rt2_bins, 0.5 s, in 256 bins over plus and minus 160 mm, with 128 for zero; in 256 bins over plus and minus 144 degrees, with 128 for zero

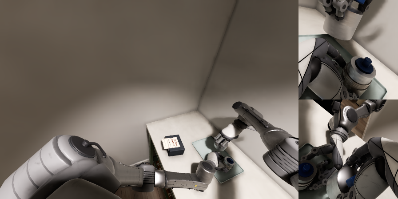R 697 -122 139, 0 2 -100, -83 55 1, 51, tips 13 15 134, 25 79 135, 6 85 135, -11 81 131. L 650 -176 30, 39 -75 -54, -89 -46 0, 34, tips 13 -16 134, 16 -83 135, 7 -48 68, -11 -46 60. Base. Camera 129 52 751, 65 48 -59, 59 -80 0

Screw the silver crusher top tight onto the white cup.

0 120 117 135 128 128 155 167 128 128 128 128 128 128 128 128 128 129 127 128 128 128 128 128 128 128 209 127 128 128 128 128 128 128 128 128 128 128 128 128 128 128
